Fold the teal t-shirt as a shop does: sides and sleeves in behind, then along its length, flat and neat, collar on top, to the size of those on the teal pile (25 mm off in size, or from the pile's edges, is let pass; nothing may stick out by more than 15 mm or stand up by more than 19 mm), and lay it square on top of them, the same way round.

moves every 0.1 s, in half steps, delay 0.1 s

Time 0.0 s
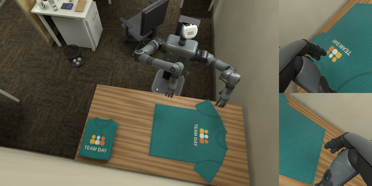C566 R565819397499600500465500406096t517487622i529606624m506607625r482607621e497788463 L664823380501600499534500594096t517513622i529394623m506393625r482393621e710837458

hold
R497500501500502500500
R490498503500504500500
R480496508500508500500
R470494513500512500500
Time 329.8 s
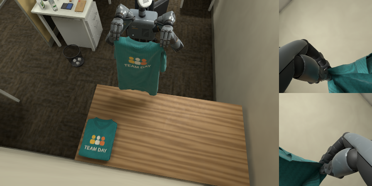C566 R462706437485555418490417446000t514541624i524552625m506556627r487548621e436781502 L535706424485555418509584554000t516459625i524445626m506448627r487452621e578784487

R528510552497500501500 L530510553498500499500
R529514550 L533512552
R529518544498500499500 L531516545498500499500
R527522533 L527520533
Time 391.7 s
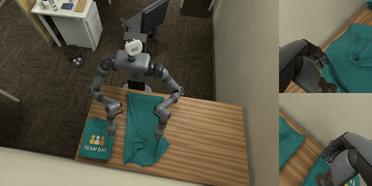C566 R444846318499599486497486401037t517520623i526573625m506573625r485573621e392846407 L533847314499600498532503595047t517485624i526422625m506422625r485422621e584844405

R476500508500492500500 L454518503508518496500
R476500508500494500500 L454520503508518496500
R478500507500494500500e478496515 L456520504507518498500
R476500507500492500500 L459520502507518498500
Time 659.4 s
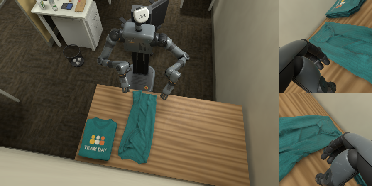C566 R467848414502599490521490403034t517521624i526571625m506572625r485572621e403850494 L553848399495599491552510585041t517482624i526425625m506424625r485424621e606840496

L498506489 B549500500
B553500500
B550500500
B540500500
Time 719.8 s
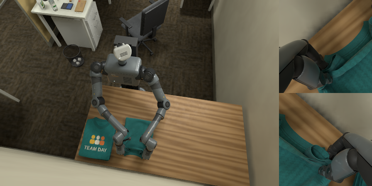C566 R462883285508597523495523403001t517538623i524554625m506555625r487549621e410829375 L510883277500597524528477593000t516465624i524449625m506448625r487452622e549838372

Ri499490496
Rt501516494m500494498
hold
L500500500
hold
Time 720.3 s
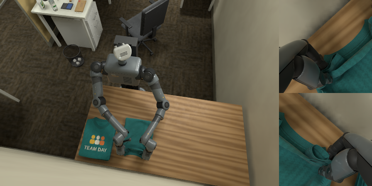C566 R462884285508597524495524403001t517537624i524554625m506555625r487548621e411829374 L510884276500597525528476593000t516465624i524449625m506448625r487452622e548838371

hold
Lt506463483i498521490m500511494r500500499
Rt501507497i500499499m500502499r499508501 Lt504476490i499509496m500502497r499492501
R501500498498500499500t500489500i501515501m500512500r498519502 Lt502501498i501488501m500490499r498476502
R499498497t500477500i502524500m500524500r497530501 L499500497497500501500t501521500i502474500m500476501r497470500
R499498497498500499500t499474501i502520500m500519500r498521499 L499498497t501526500i502476499m500474499r498478499
R501498498496500499500t499484500i501514499m500514499r499510498 L499498497497500501500i502482498m500482499r499491498
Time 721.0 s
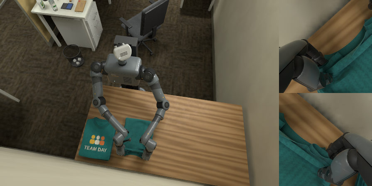C566 R462884284508597523495524403023t517528624i525567626m506567625r486567623e411829374 L510884276500597524528477593015t517468623i525437626m506437625r485431623e548838371

R501498498496500501500t500494500r499506499 L501498498496500501500t500508499i501492499r500495499
R499498496496500501500 L499498496496500501500
R499498496496500501500m500501500 L499498496496500501500
R499498496496500501500 L498498495495500502500
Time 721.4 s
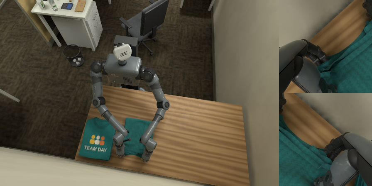C566 R462884284508598520495521402052t517512624i527581625m506581624r484580621e410829375 L510883275499598522528479594052t517488623i527419625m506419624r484420621e548839372

R498498493496500501500 L500498494
R498498493494500500500 L500498494496500501500
R498500493494500500500 L498498493495500502500
R498500493496500501500 L498500493495500502500
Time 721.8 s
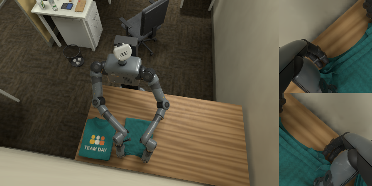C566 R462883282508598517495517402053t517512624i527581625m506581624r484581621e410830375 L510883274498598519528483594053t517488623i527419625m506419624r484419621e548839372

R498498493496500501500 L498500493494500500500
R499498491494500500500 L499500491494500500500
R499500491494500500500 L499498491495500502500
R497500490494500500500 L497498490495500502500
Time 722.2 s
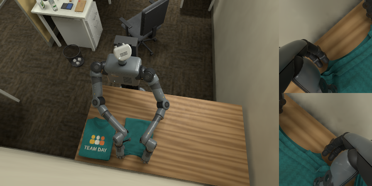C566 R462883280508599513495513401053t517512624i527581625m506581624r484581621e410830375 L509883272497599514529487595053t517488623i527419625m506419624r484419621e548839372

R497500490494502500500e492496499 L497500490493500502500
R497500490492502499500 L498500489493498502500
R496498486491500501500 L498500487492498504500
R497500484491500501500 L496498486490500503500
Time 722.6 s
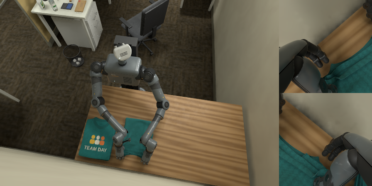C566 R461883278508599507494508400053t517512624i527581625m506581624r484581621e408830375 L509883269496599510528492596053t517488623i527419625m506419624r484419621e548840372

R497498484491500501500 L497500484491500501500
R497500484491500501500 L497500484491500501500
R497500484491502501500 L495500483490500503500
R496500486492502499500 L496500486492498504500
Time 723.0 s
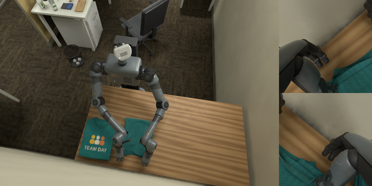C566 R461883274507600501494501400053t517512624i527581625m506581624r484581621e409830375 L508883266494600503528498596053t517488623i527419625m506419624r484419621e547840372

R498500489494500500500 L498498489495498502500
R497500490494500500500 L499496491495500502500
R499494491496500501500 L499494491496500501500
R498490493496500501500 L500492494496500501500
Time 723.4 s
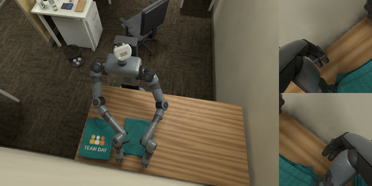C566 R460883271507600496493496400053t517512624i527581625m506581624r484581621e410830375 L508883263492600499528504596053t517488623i527419625m506419624r484419621e546841372

R499486496 L498486493496500501500
R499484497497500501500 L499484496
R499482496 L499484496
R499486497498500499500 L501488498497500501500
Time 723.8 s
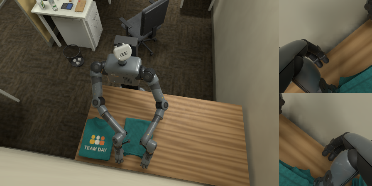C566 R460880270507600493494494400053t517512624i527581625m506581624r484581621e410829374 L507880261492600496528506596053t517488623i527419625m506419624r484419621e546840372

R499492497 L500490500
R498496499 L500494500
R502496501
hold
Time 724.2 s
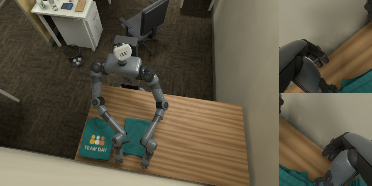C566 R460878269507599493493493400053t517512624i527581625m506581624r484581621e409828374 L507878261491599495527507596053t517488623i527419625m506419624r484419621e546840372

hold
hold
R499492504 L501492504
R500482506502500501500 L502482507503500499500
R498468512 L506468513503502497500
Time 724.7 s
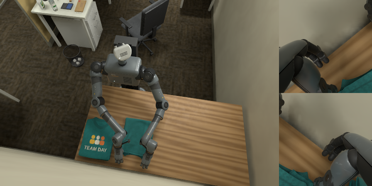C566 R460878270507599493494493400053t517512624i527581625m506581624r484581621e409829374 L507878261491599495528507596053t517488623i527419625m506419624r484419621e546840372

R499454521504498501500 L509454518503504497500
R498442531506496502500 L513442528505504498500
R499432538508494501500 L516432533507504498500
R499432544508494501500 L518432540508504496500
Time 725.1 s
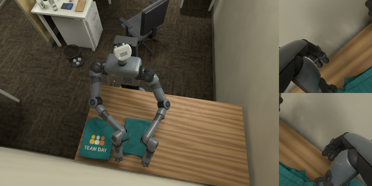C566 R460868274506600495495495400053t517512624i527581625m506581624r484581621e404828374 L509868265493600498530504595053t517488623i527419625m506419624r484419621e551838372

R498436548508496503500e466488499 L521436543506504496500
R498442552508496503500 L521442548506506496500
R500446555508494503500 L522446552508506496500
R500452559508494503500 L522450557508506496500e539478520
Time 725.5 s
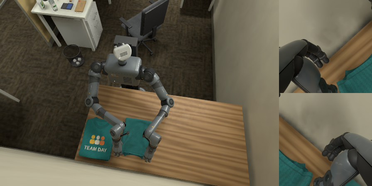C566 R459854284505600500498500400053t517512624i527581625m506581624r484581621e396826374 L514854275496600502533499594053t517488623i527419625m506419624r484419621e558834375

R498452565508494503500 L524450559508506496500
R499452570509494503500 L525452562506506496500
R500454572509494503500 L527456567506504496500
R500460577508494503500 L528460571508504496500
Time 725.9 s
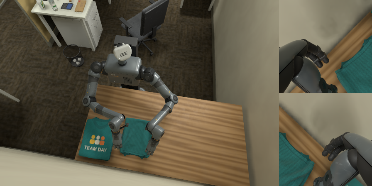C566 R459844298503600505503505400053t517512624i527581625m506581624r484581621e391827375 L519844288500600506537494593053t517488623i527419625m506419624r484419621e566830381

R500464578508494503500e481502506 L529462574508506496500
R500466583508494503500e485502505 L530466576506506496500
R500470583508494503500e480492503 L530472576506506496500
R500478572508496503500e468476499 L527478569505506498500
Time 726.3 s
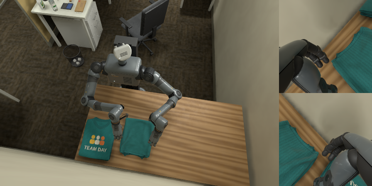C566 R458835315500600509507509401053t517512624i527581625m506581624r484581621e387827377 L525836304503599510540490591053t517488623i527419625m506419624r484419621e574827390

R500486559506496502500e465462496 L520484556503504497500
R501492540e473468497 L515492537503502497500
R500496523504498501500e484480498 L509496522
R500500511
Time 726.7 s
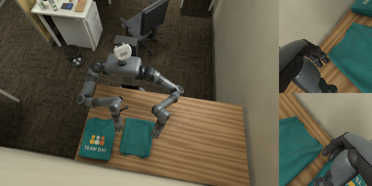C566 R458832329499599512510512401053t517512624i527581625m506581624r484581621e380822376 L529832316506599512543487589053t517488623i527419625m506419624r484419621e578827398

hold
R500500500 L500500500
hold
Rt500502500i500498500m500498500r500498500 L500500500t500497500i500502500m500502500r500502500
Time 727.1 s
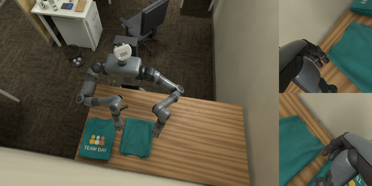C566 R458832330498599514510514401053t517512624i527581625m506581624r484581621e380821376 L530832318506599512543486589053t517488623i527419625m506419624r484419621e579827399

R500504494t500505499i500497500m500499500e496492499 L498504495t500495500m500501500
R501508485498502499500t500502500i500498500m500499500e492486499 L494508487499498502500t500498500m500502500
R501514473497504497500t500505500i500497500m500499500e490482499 L488514474t500495500i500502500
R501522460497504497500t500499500i500499500e497488497 L483522464499496504500t500501500i500501500
